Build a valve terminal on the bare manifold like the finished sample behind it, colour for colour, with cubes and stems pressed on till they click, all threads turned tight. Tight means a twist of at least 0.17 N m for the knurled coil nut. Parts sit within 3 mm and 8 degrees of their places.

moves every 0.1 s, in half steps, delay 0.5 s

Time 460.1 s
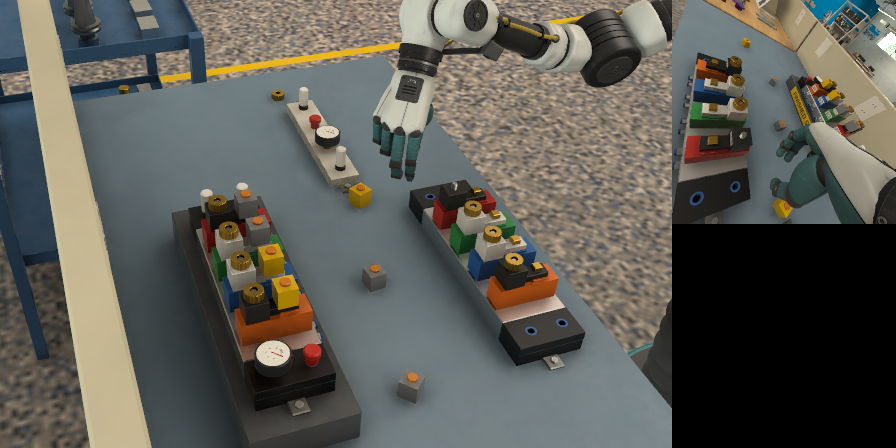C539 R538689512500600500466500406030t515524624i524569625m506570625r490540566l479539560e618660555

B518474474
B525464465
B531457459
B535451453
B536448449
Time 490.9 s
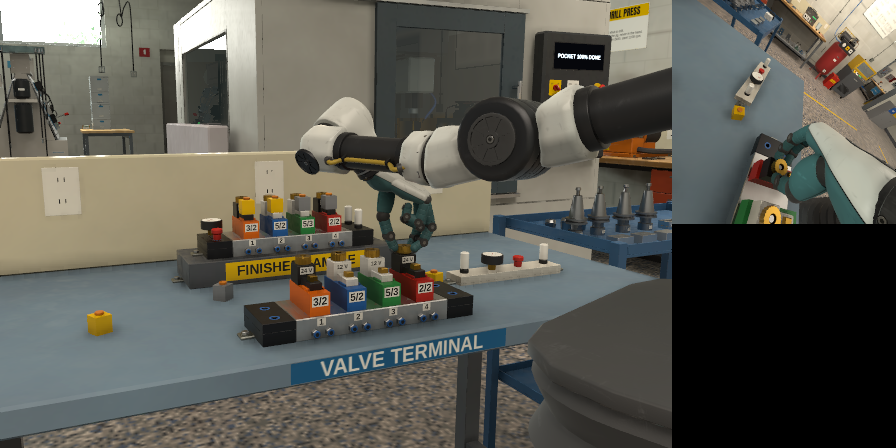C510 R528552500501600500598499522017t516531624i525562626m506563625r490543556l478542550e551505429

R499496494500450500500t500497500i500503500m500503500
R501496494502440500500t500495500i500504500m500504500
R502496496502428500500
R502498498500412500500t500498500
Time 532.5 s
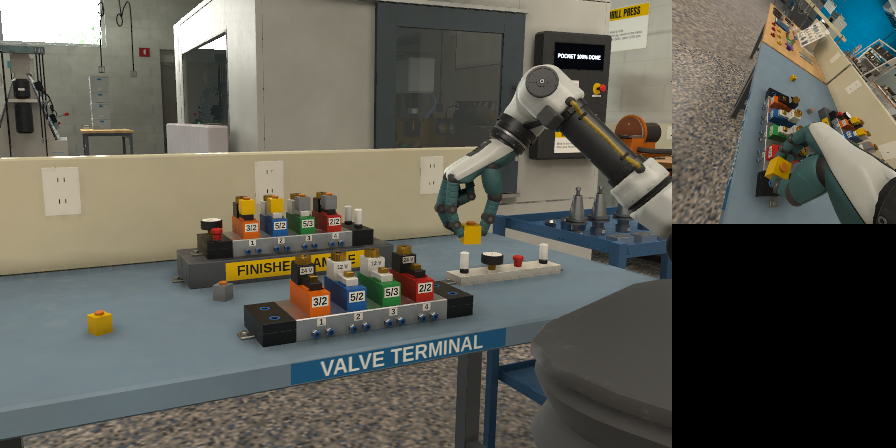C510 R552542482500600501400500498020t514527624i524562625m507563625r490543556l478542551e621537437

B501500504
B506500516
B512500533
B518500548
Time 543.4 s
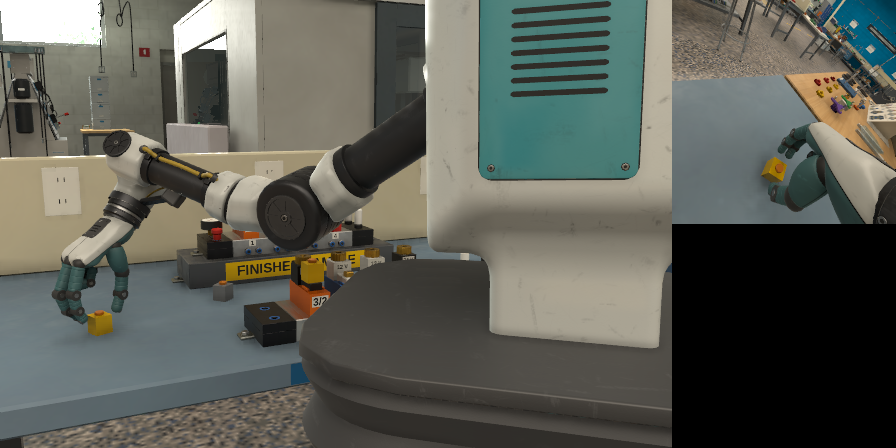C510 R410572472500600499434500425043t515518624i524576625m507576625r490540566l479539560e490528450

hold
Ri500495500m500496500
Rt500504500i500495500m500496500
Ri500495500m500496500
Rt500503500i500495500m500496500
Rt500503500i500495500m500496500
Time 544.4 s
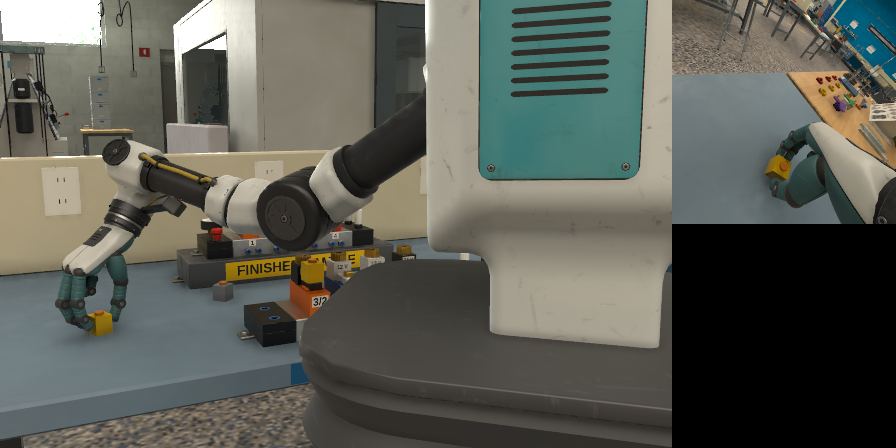C510 R410574472500600500434500425031t515524624i524569625m507570625r490540566l479539560e490528449

Rt502516496i499493498m499496498r500500498l500501498
Rt502525492i499488496m499492496r500500497l501500497
Rt502526491i498487495m499490495r500500497l501500497
Ri498486495m500489495r500500497l501501497
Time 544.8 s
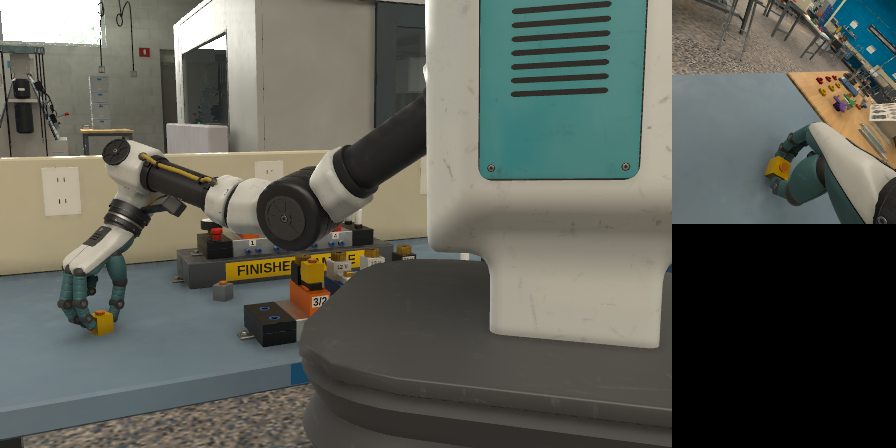C510 R410574472500600500434500425023t515526624i524563626m507565625r490540566l479539560e490528449

Rr500500497l501500498
Rr500500497l500500498
Rr500500497l500500498
hold
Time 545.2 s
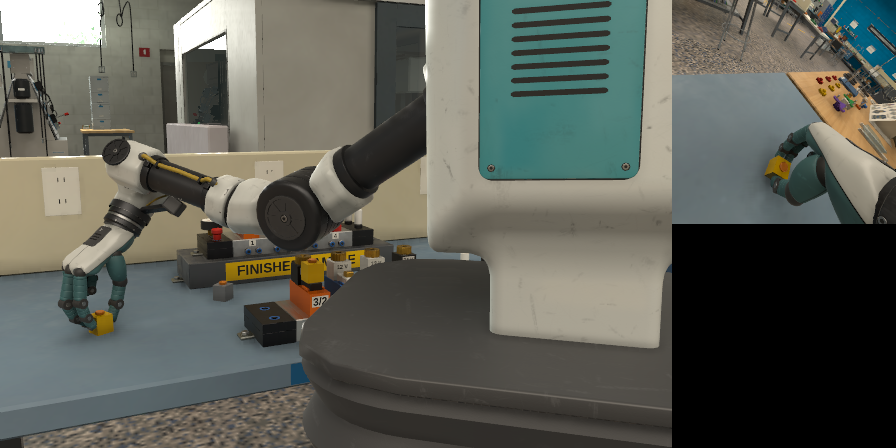C510 R410574473500600500434500425021t515527624i524563626m506564625r490540565l478539558e490528449

R502492496t503525492r500501497l500501498
R505470493
R513446491
R532434482500502500500r499501499l500501499
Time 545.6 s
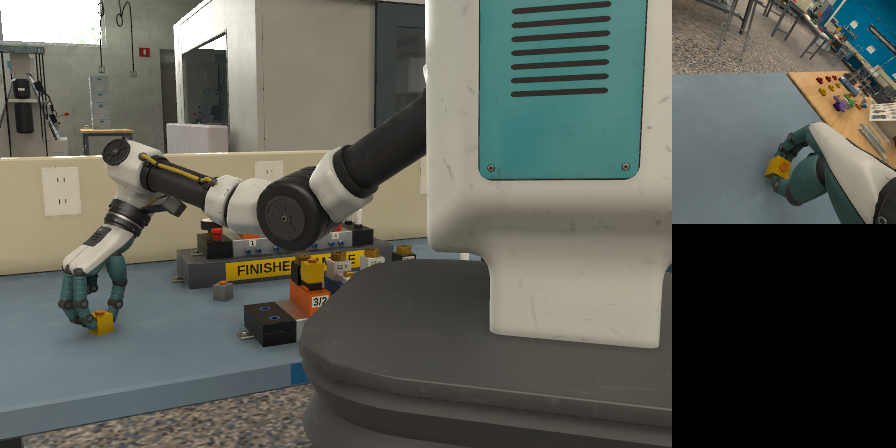C510 R410574473500600500434500425020t514528624i525563625m507564625r490540561l479539555e490528449

R551434470500504500500
R570438460500506500500
R581440453500506500500r500502499
R587444448500506498500
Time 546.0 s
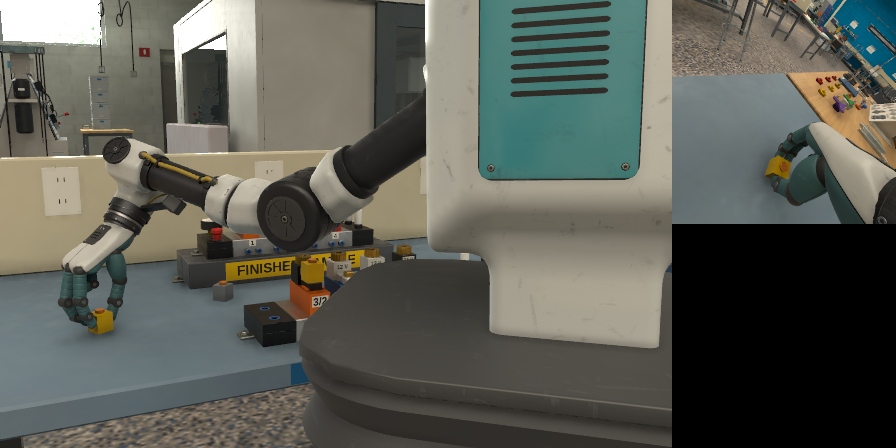C510 R411572472500600500434500425020t514528624i525563625m507564625r491541557l479541552e490529449

R589444448500506498500
R587446450498506498500
R583448451498504498500
R570456458498504498500
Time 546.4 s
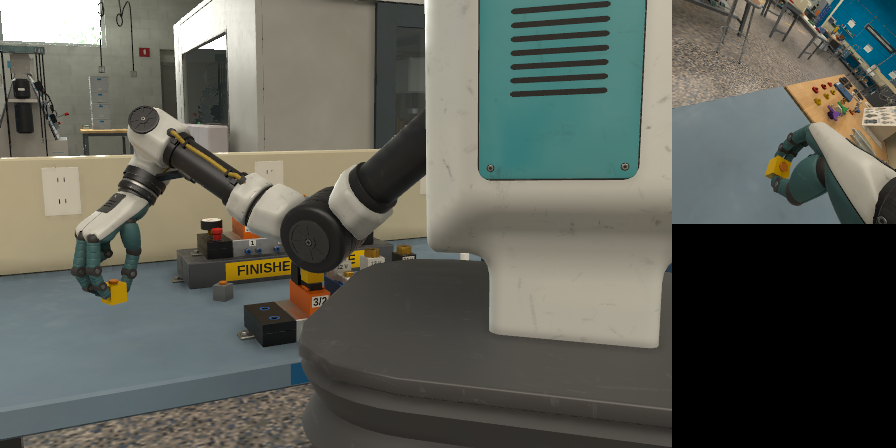C510 R420559467499600500432500426020t514528624i525563625m507564625r490542556l478541551e499537451

R553466468
R530478481t504525492
R511490491
R502498496500502500500
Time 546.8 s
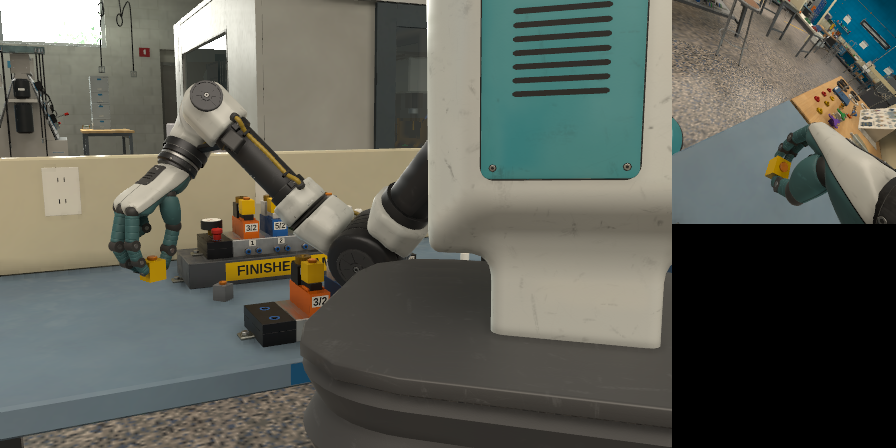C510 R438548457499600501429500429020t514528624i525563625m507564625r490543556l478542551e514545454

hold
R500496496500500500500
hold
hold
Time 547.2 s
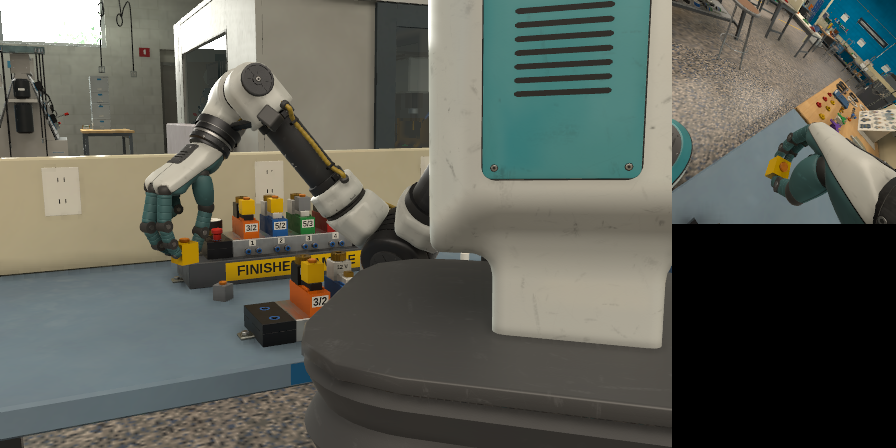C510 R449542451500600500428500431020t514528624i525563625m507564625r490543556l478542551e524545460

hold
hold
R500498498
hold
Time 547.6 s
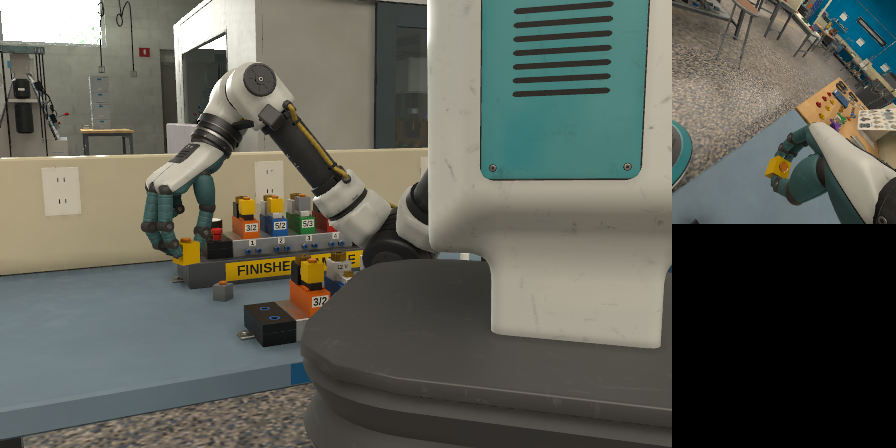C510 R449542451500600500427500431020t515528624i525563625m507564624r490543556l478542551e524545460

hold
R500496498
B498499494
B493495480
B486491463
B480487448
B477485439
B475485434
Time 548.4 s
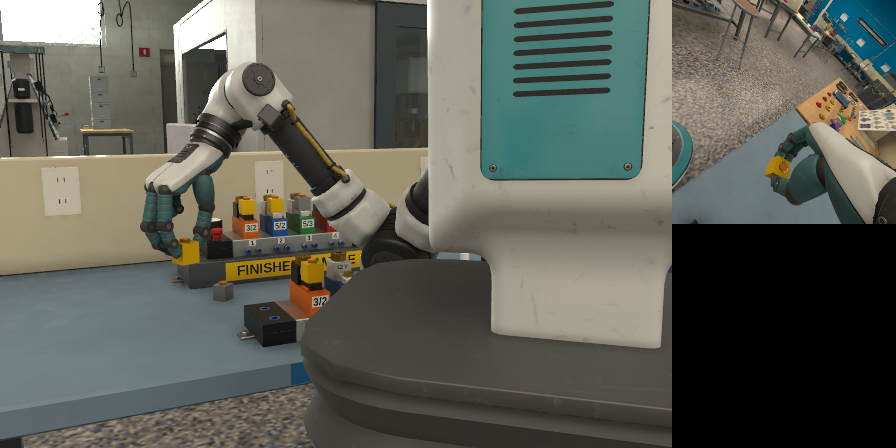C510 R449542451500600500428500431020t515528624i525563625m507564624r490543556l478542551e524545460

B475485435
B478487441
B483489453
B489493468
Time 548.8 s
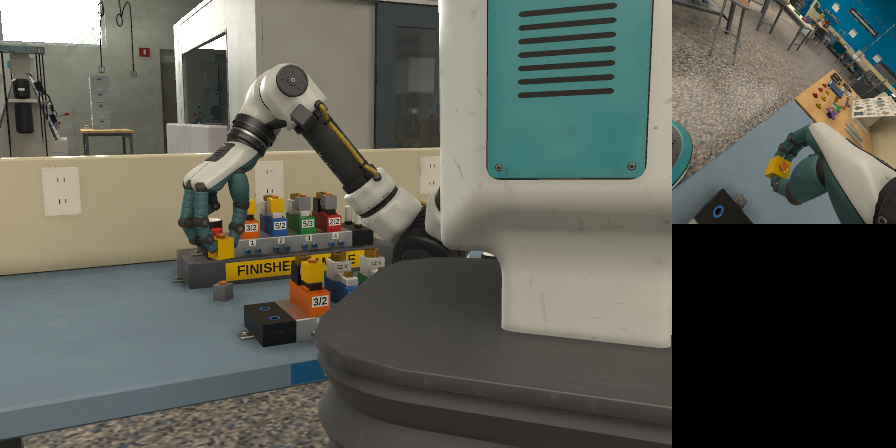C510 R463542461500600500421500439020t515528624i525563625m507564624r490543556l478542551e540544464

B495497486
hold
hold
hold
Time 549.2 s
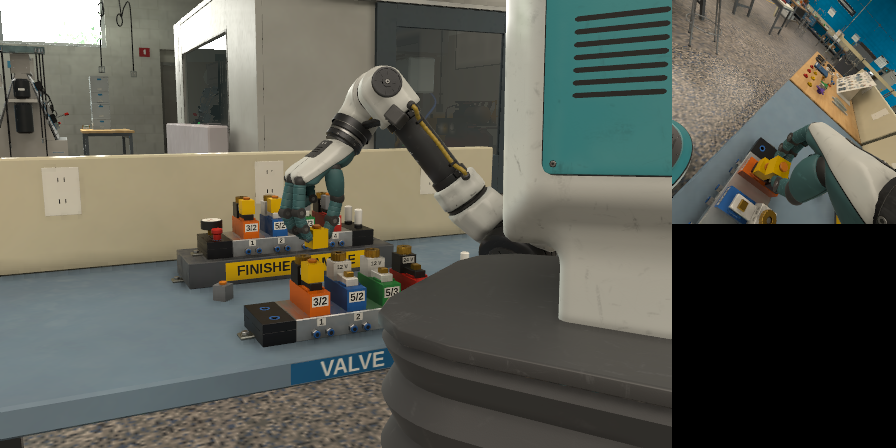C510 R496541476500600500411500455020t515528624i525563625m507564624r490543556l478542551e569545464

hold
hold
hold
hold
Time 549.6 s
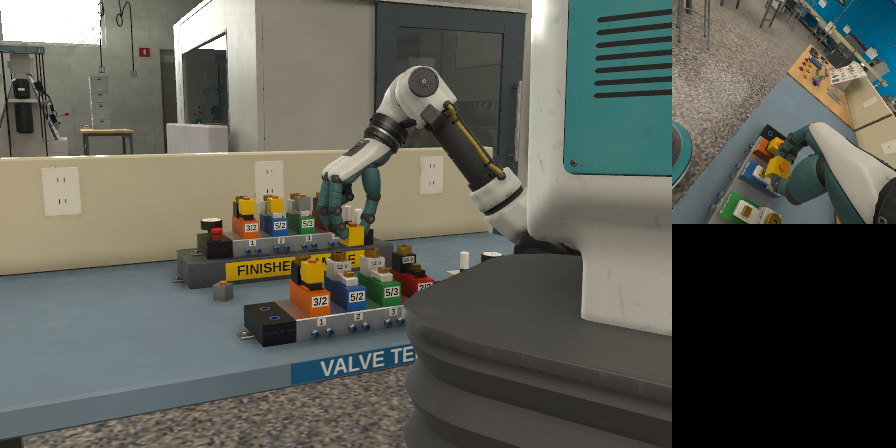C510 R506541480500600500408500460020t515528624i525563625m507564624r490543556l478542551e578545463

Rt504525491m499489496
hold
hold
hold
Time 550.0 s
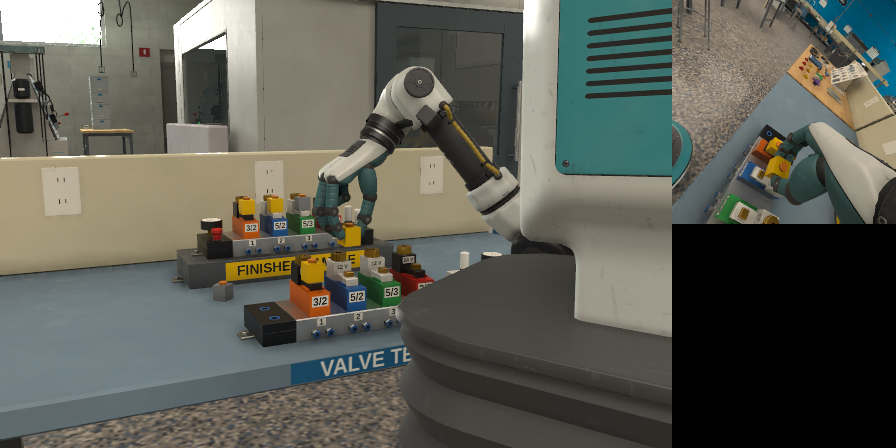C510 R505542480500600500408500460020t515528624i525563625m507564624r490543556l478542551e578545463

hold
hold
hold
hold
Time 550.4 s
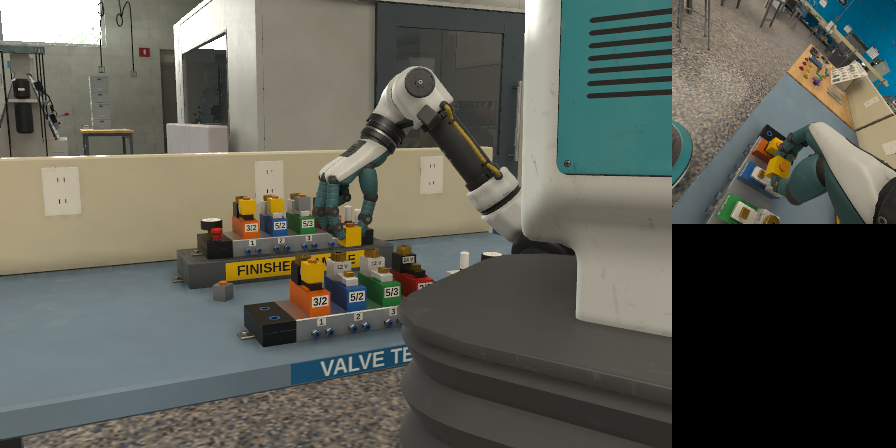C510 R505542480500600500408500460020t515528624i525563625m507564625r490543556l478542551e578545463

R500516496500504500500
R500534496500508500500
R500540496500508500500
R498534496502508500500
R498526496
R500518496
R500512498
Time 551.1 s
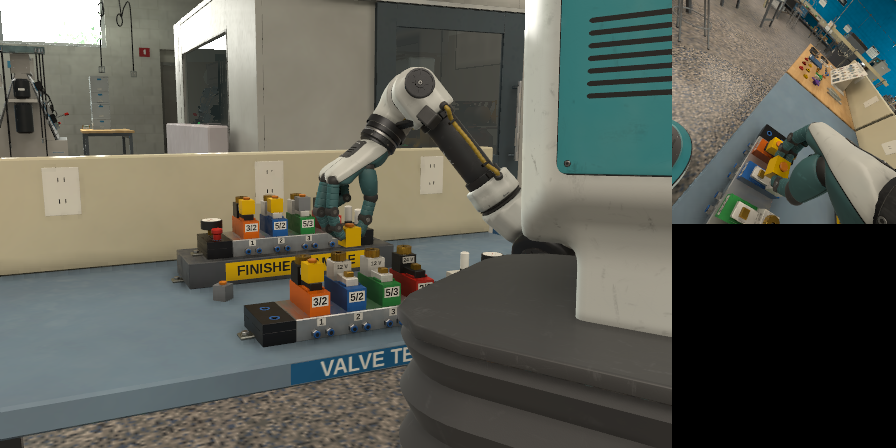C510 R505543480500600500408500461020t515528624i525563625m507564625r490543556l478542551e579545462

R500514498
R500510498
R500504496
hold
